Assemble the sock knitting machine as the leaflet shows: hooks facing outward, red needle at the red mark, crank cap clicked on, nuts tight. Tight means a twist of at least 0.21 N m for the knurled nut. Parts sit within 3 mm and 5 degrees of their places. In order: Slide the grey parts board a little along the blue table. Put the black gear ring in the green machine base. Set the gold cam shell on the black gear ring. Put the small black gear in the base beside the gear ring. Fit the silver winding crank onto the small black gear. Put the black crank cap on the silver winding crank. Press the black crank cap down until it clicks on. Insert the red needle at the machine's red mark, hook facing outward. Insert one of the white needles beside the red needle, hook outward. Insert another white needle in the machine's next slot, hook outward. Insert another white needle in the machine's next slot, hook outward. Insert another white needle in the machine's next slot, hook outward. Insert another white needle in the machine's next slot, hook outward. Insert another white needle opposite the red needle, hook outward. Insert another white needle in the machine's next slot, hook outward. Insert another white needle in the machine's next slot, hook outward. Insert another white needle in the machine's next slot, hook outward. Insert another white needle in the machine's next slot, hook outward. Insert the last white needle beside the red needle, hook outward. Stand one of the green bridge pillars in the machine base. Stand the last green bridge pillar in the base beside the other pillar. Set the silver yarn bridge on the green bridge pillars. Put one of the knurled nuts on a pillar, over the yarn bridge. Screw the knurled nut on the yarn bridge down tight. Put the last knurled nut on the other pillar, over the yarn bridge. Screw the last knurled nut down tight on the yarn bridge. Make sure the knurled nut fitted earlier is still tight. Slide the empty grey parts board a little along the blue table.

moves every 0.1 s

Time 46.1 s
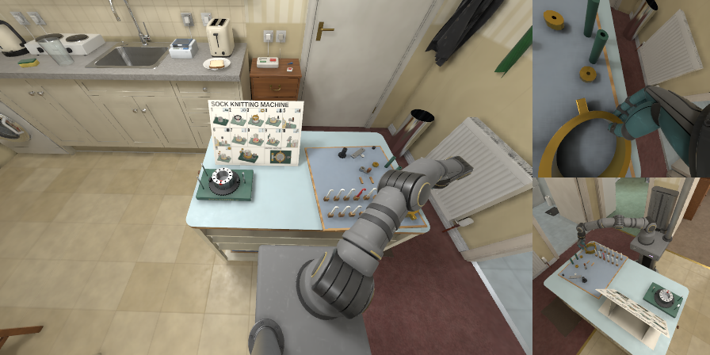C554 R655664346468592477574539554010t513527605i518549606m504549606e583592308

R499499500t500503499i500497499m500498499
Rt501511496i499492497m500496498
Rt502518493i499486495m500492497
Rt502519492i499486494m500492496
R500498500t502520492i499486494
R500489500
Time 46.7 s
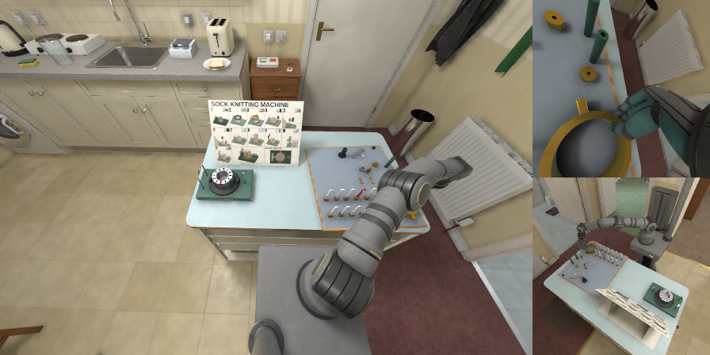C554 R655665346468592477574539554007t513528604i518547605m503548605e583591308

R499478500
R497464500m501493497e493486500
R494453501
R487446502
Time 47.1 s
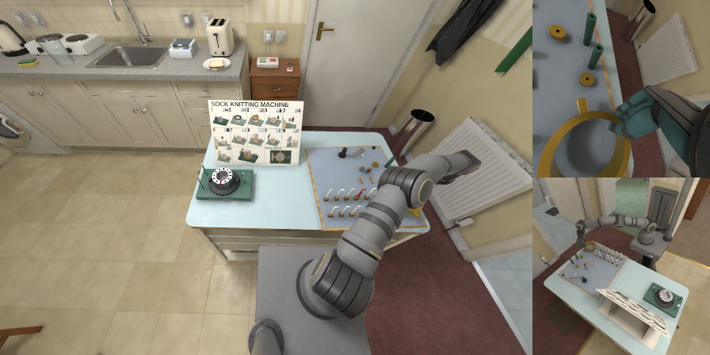C554 R654655346469592478575539554007t513528604i517547605m504548605e581587308

R479443503
R468449504499501500500
R458459505
R447472507499501501500
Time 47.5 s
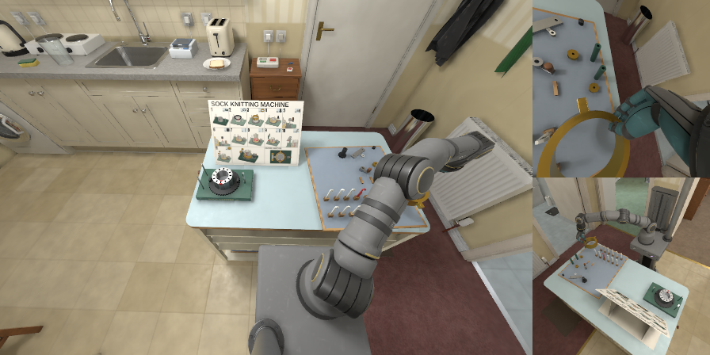C554 R646639347469592478575538554007t513528604i517547605m504548605e572575308

R437483508499501501500
R427491509499502501500e443465494
R419496510e441468490
R416498510499502501500e442471485
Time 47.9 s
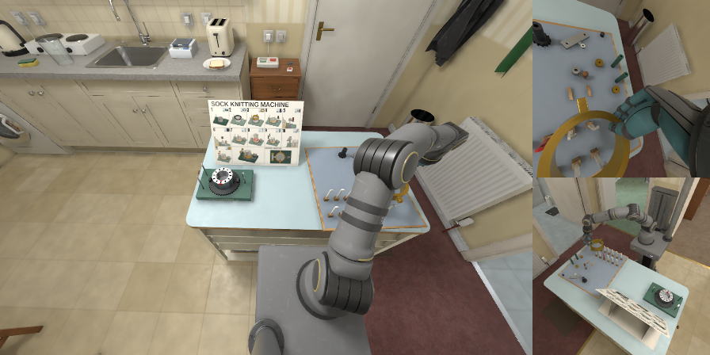C554 R624635350469592478576538552007t513528604i517547605m504548605e554563306

R414499511
R415500510499502501500
R414500511
R415500510499502501500
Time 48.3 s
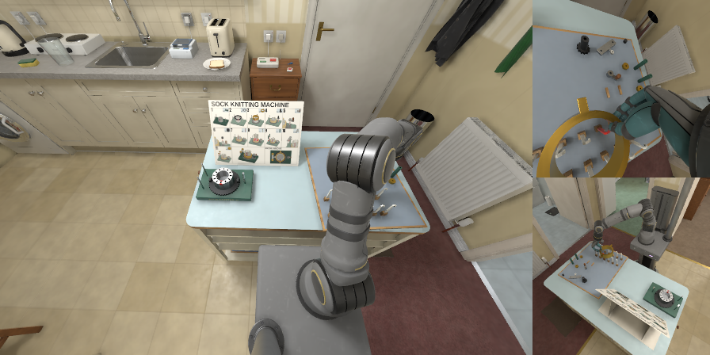C554 R596635354468592479577538551007t513528604i517547605m504548605e538555298

R415499511
R415499510e467493476
R415499511499501501500
R416499510499502501500
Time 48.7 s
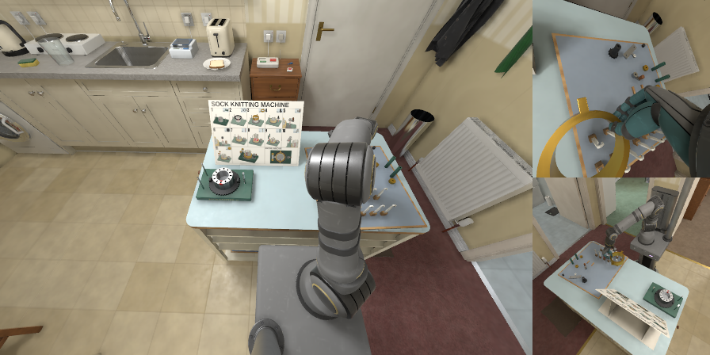C554 R569635357468592479578539550007t513528604i517547605m504548605e526552290

R416499510
R416499510500502501500
R416499511500502501500
R416499511
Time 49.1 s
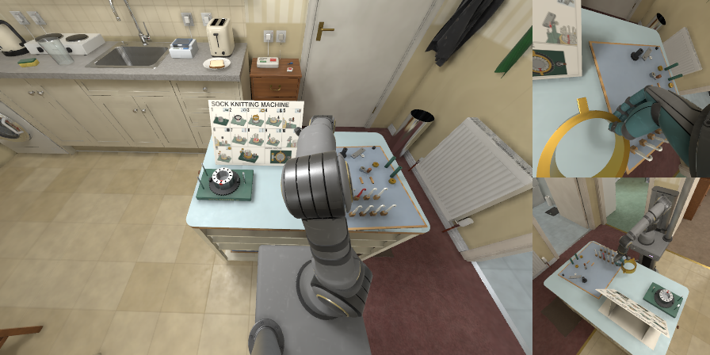C554 R541635361467592480579538548007t513528604i517547605m504548605e517553285

R416499510500502501500e468514496
R416499510
R417499510499502501500
R417499510
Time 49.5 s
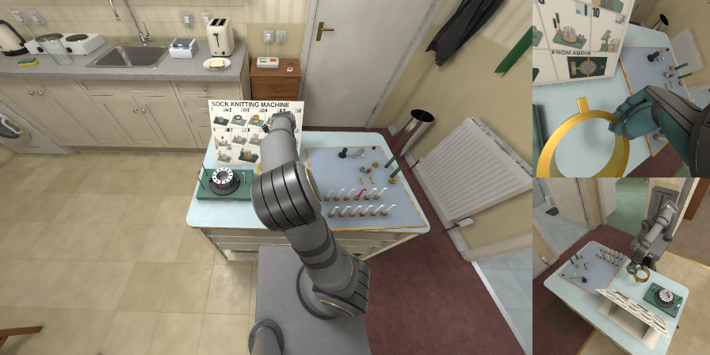C554 R514635365467592480580538546007t513528604i517547605m504548605e507558284

R417499510499502502500
R418499510
R420499510500502501500
R428499509
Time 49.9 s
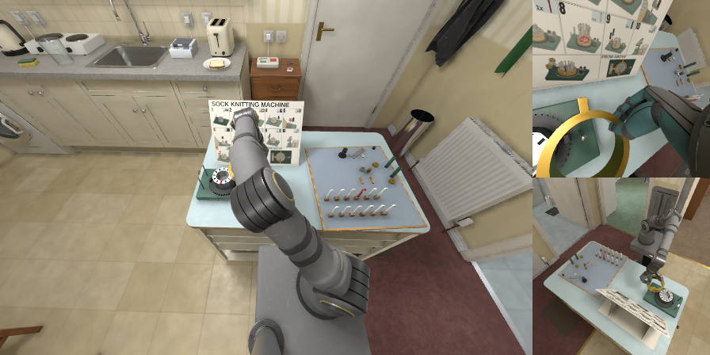C554 R487635368466592481581539544007t513528604i517547605m504548605e498567288

R436500508500501501500
R452504506
R466509504500501502500
R481516503
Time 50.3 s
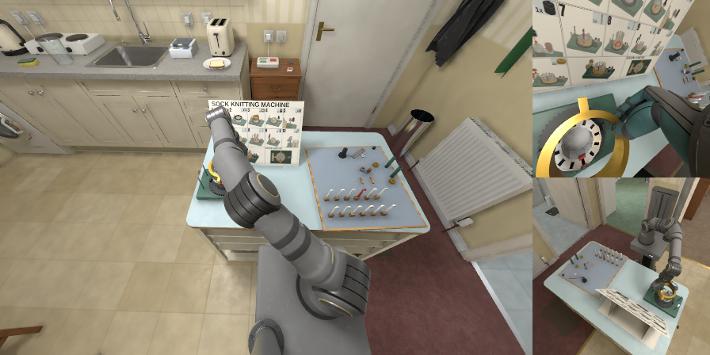C554 R468637370466592481581539543007t513528604i517547605m504548605e494576293

R490519502
R496515501
hold
R501502500
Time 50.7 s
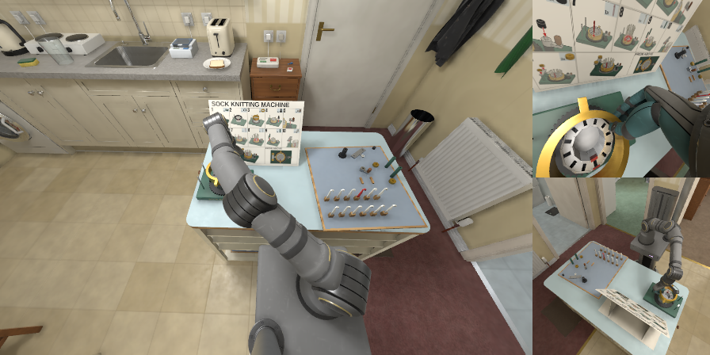C554 R465642371466592481581539543007t513528604i517547605m504548605e493579294

hold
hold
hold
hold
hold
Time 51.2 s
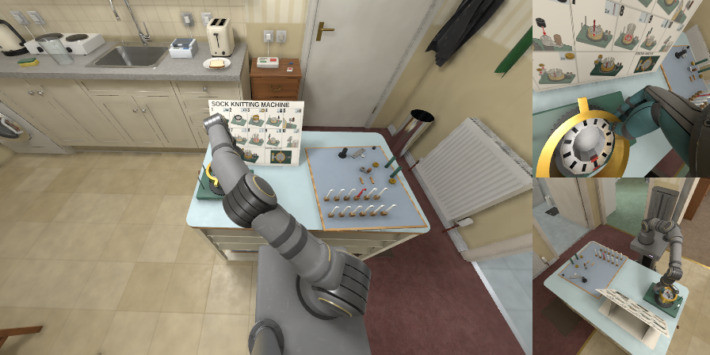C554 R465642371466592481581539543007t513528604i517547605m504548605e493579294

R502498500
hold
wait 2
R502501502498497501500
R502503503497495502500
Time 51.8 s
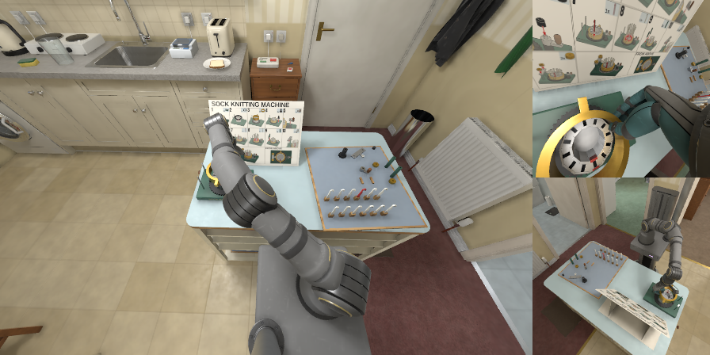C554 R466642371466592480581540544007t513528604i517547605m504548605e493579294

R502504503497495502500t502521491i500488495e500506505
R502504501e499504502
R502503500
R501503500
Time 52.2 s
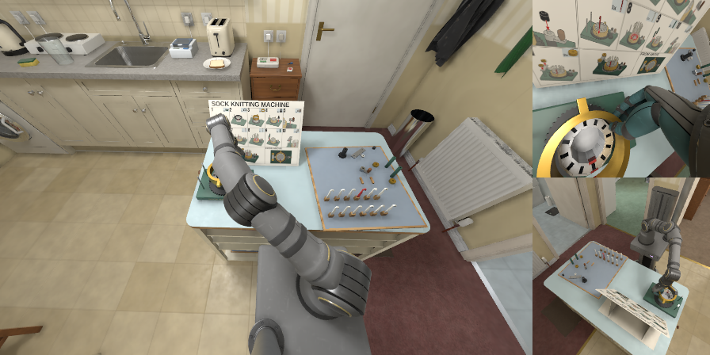C554 R466644371465591477579541546007t513528604i519547605m504548605e493580295

R501503500
R501503500
R501504500
R501504500
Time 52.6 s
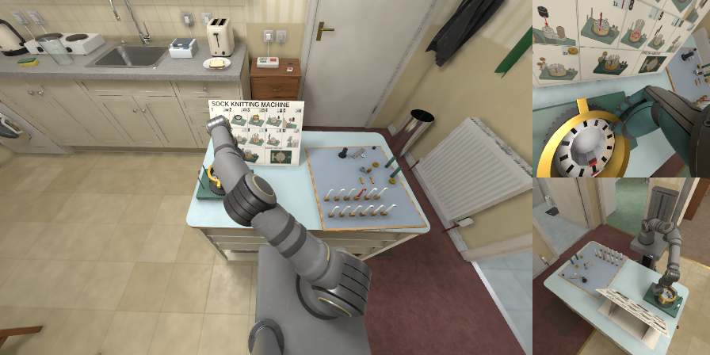C554 R466646371465591477579541546007t513528604i519547605m504548605e493581295

R501503500
hold
hold
hold
R501504500
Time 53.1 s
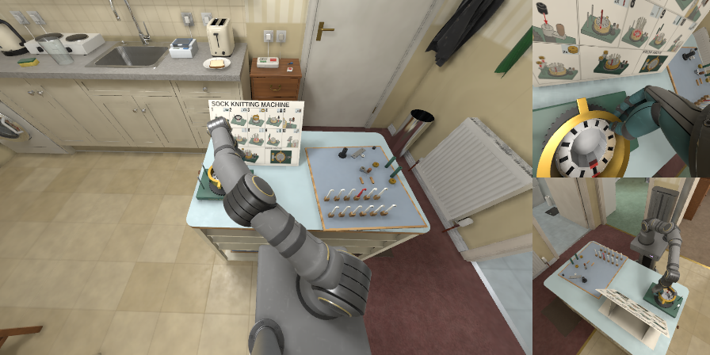C554 R466647371465591477579541546007t513528604i519547605m504548605e492581295

R501509500
R500511499
R499509499
hold
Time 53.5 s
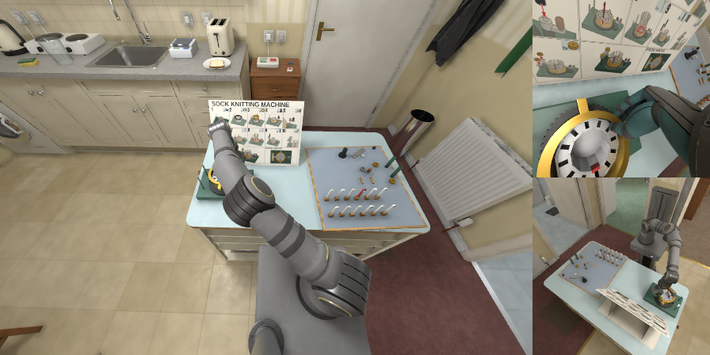C554 R466650371465591477579541546007t513528604i519547605m504548605e492582296

R500502499
hold
hold
Rt503521491
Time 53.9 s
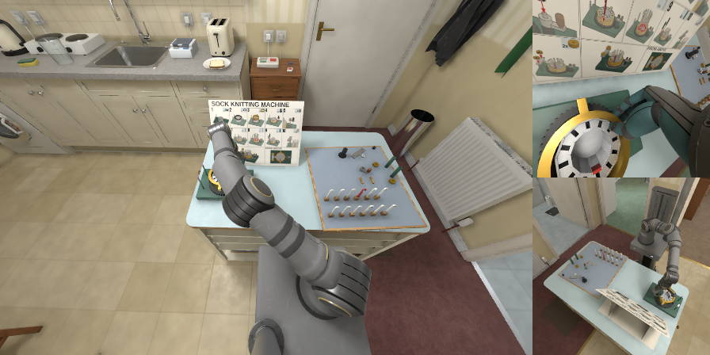C554 R465651371466591477579541546007t513528604i519547605m504549605e492583295

hold
Rt499488500i500499500m500499500
Rt497482501i500499500m500499500
Rt497480501m500501500
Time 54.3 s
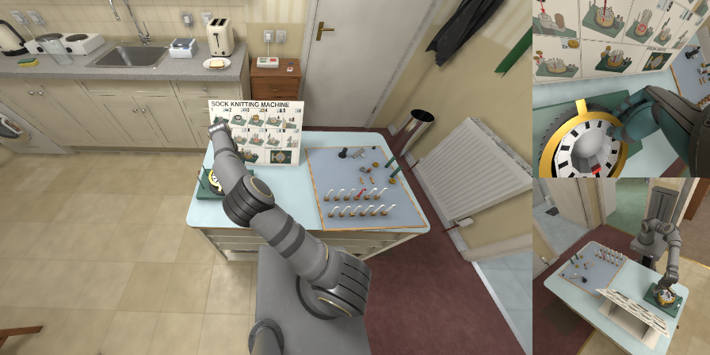C554 R465651371465591477579541546019t512516605i519548606m504549605e492583296

R500500499t497480500m500500499
Rt498485499
Rt498490499i500499499m500499500
Rt499494500i500499500
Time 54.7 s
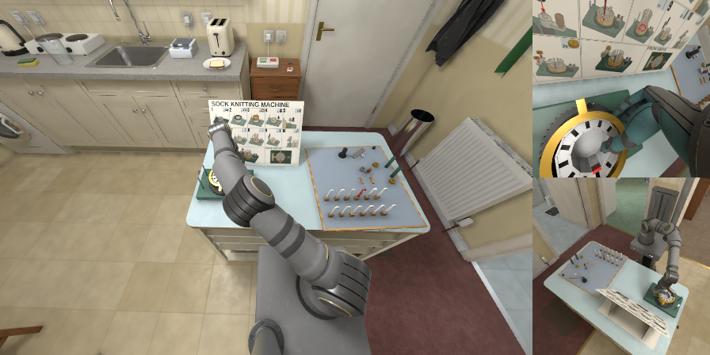C554 R465651371465591477578542546038t509499604i520549606m504549605e492583296

Ri500499500
hold
hold
R500503500i500499500
R500507500t500501500
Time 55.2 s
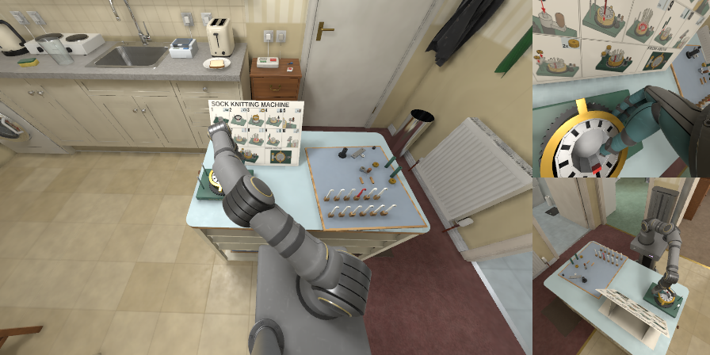C554 R465651371465591477578542546041t508497605i520550606m504550606e492583296

R500511500
R501512499m500498499
R501512499
R501511499
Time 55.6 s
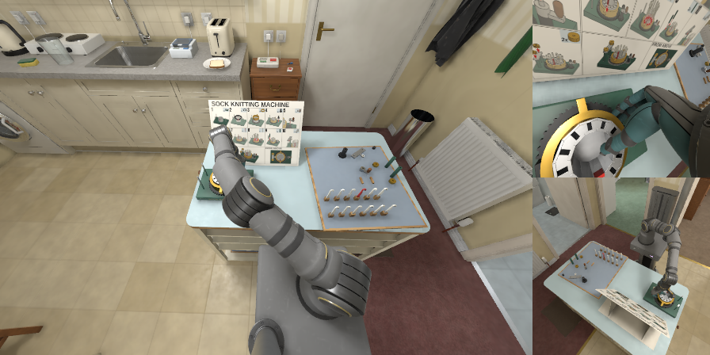C554 R465655371465591477578542546040t509498605i520550607m504550605e491584296

hold
R500504500i500499500m500499500
hold
hold
hold
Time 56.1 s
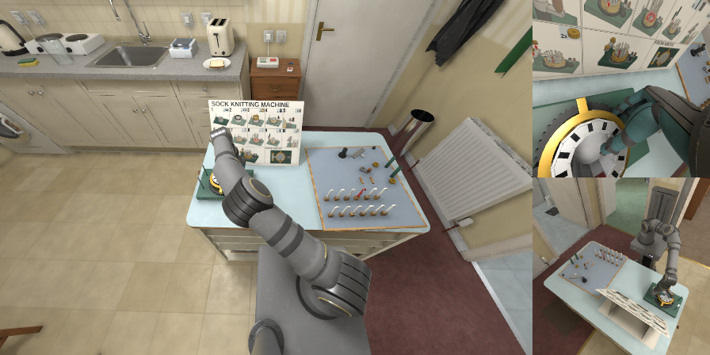C554 R465656371465591477578542546040t509498605i520550607m504550605e491585296

R503500501
R504498502
R505490502
R504481502i500501500
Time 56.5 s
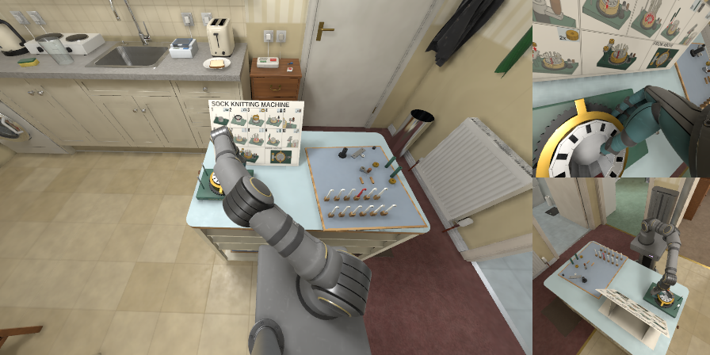C554 R466655371465591477578542546039t509498605i520549607m504549605e491584296

R503475501t500499500i500501500
R501475500
R501482500
R501490500
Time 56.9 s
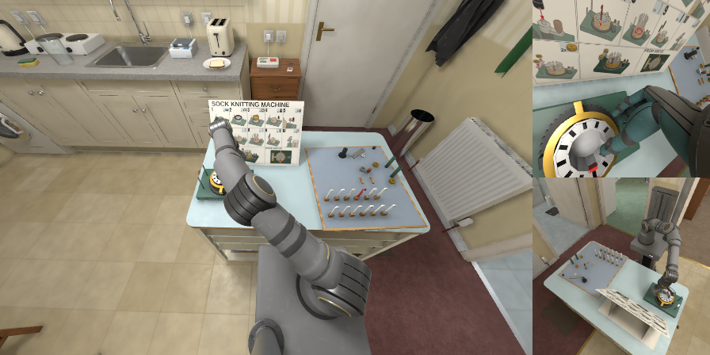C554 R466648371465591477578542546040t508497605i520550607m504549605e493581296

hold
hold
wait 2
Rt500499499i500506501m500497498
Rt502497500i499518502m500489487
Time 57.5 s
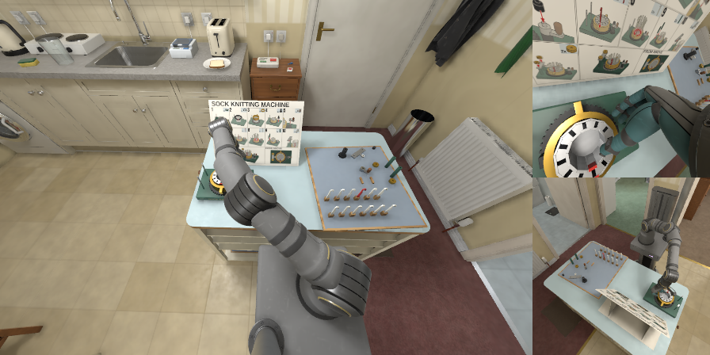C554 R466647372465591477578542546041t508497604i520552607m504548605e493581296

Rt503494499i497528500m501486471
Rt504494499i495529497m502493465
Ri496521495m501500473
Ri496511496
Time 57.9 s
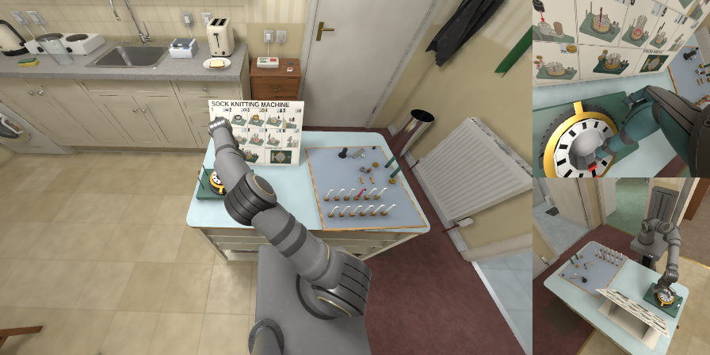C554 R466647372465591477578542546057t512490603i516584606m505536567e493581296

Ri497505498
hold
hold
R507499502501500499500t500502501i500491502
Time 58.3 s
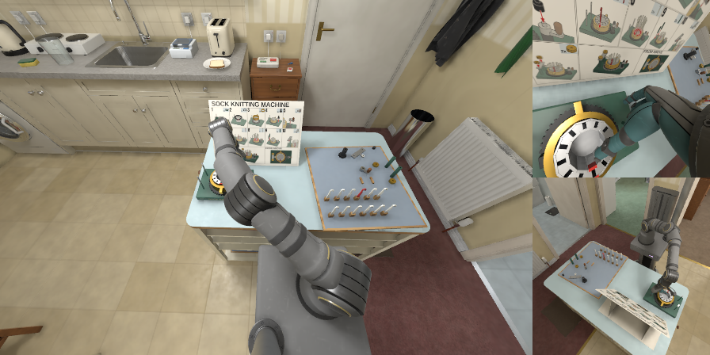C554 R466648372465591477578542546061t513490603i513589604m505537563e493581296

R514499504501499499500t500508501i500486502
R524498507502498499500t500511501i500484501
R534498509503497499500t500511501i500488500
R549497514505495498500t500509501i500489500
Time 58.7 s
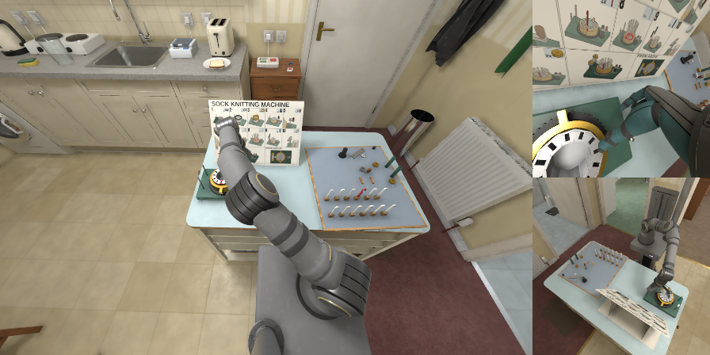C554 R474647374467592479578540549039t513502606i513570605m505537563e494579295

R562496517506494497500t500506499i500490500e510483497
R572496520507493497500t500504498i500495500
R576496521508493497500t500506499i500497500
R578496522508492497500t500509500
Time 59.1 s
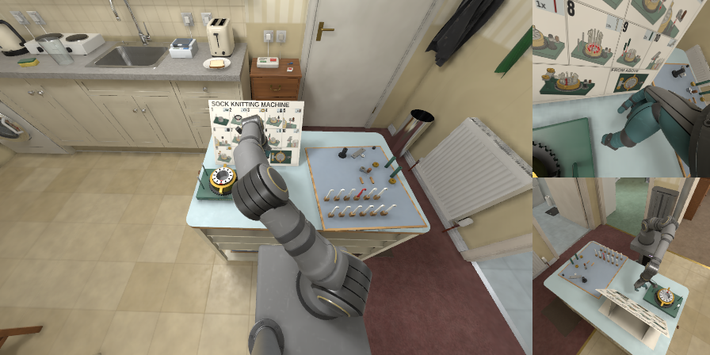C554 R497646380471594484575533558029t513509605i513563605m505537563e498573295

R578496522508492497500t500501500i500496500m500500499
R579496522508492497500t500507499i500490498m500500498
R579496522508493497500t500503500i499500500m500499500
R579497521509493497500t500505500i500503500
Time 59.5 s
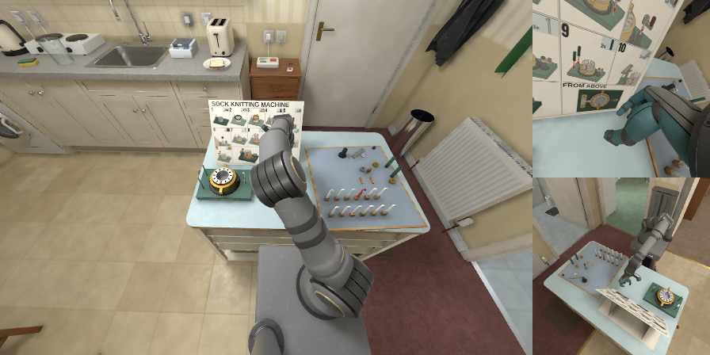C554 R522645388475596489570526567020t513514604i513559605m505536562e507568299

R579496521509493498500m500500501
R579496521509493498500i500502500
R578496522509492498500e540497520
R578496522509492499500e543500520
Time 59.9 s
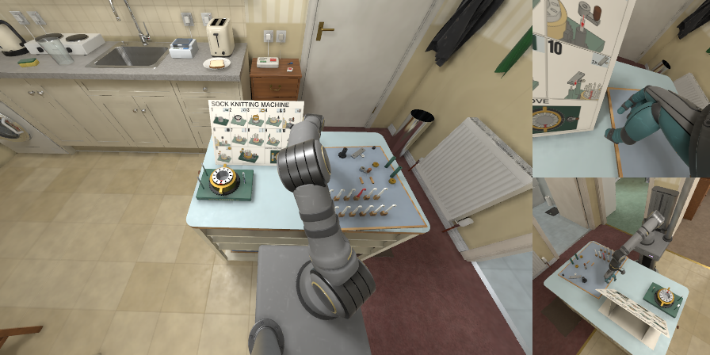C554 R547644395478597497564517575020t513517605i513562605m505536563e519566305

R578496522509492499500e547503520
R579497521509493499500
R579497521509493499500
R579499521509493500500
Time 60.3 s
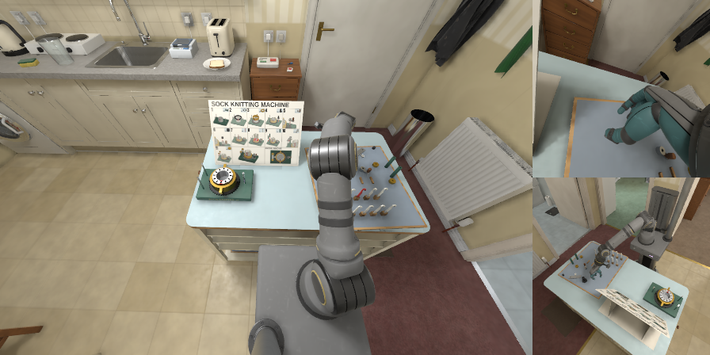C554 R573643402479598504558509581020t513517605i513562605m505537563e534567311

R578503521509493500500
R574511520509493500500
R565520518508494500500
R547527513506495501500
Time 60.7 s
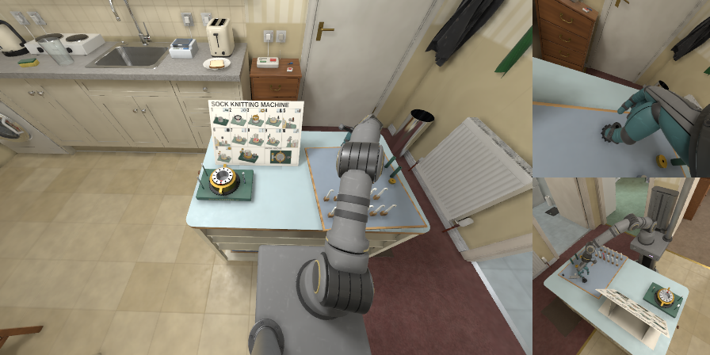C554 R596647409478597511552502586020t513517605i513562605m505537563e553576316

R529530508
R513523504
hold
R501505501501500500500
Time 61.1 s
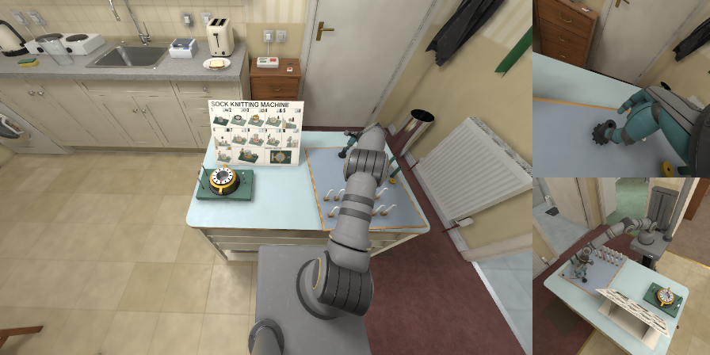C554 R601654410477597512550501587020t513517605i513562605m505537563e561584318

R500501500
hold
hold
R499505500
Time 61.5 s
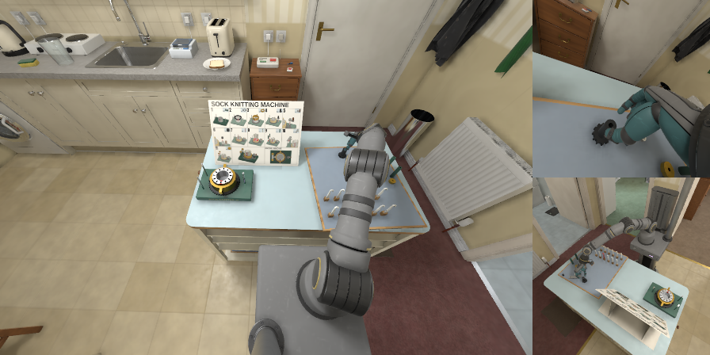C554 R601654410477597513550500587020t513517605i513562605m505537563e561584318

R498511499
R499516499
R499517499
R500513499
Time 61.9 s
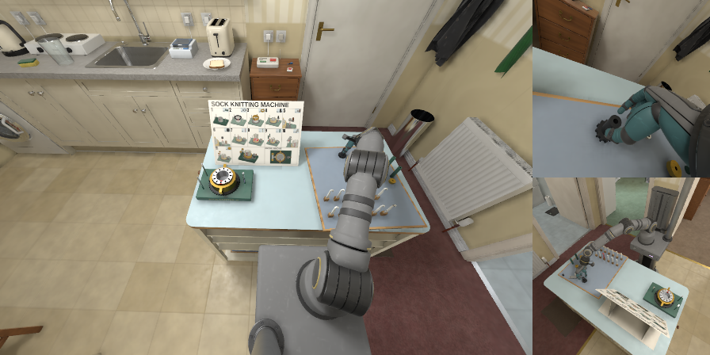C554 R601659410477597513550500587020t513517605i513562605m505537563e561585319

hold
hold
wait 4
R499500500
hold
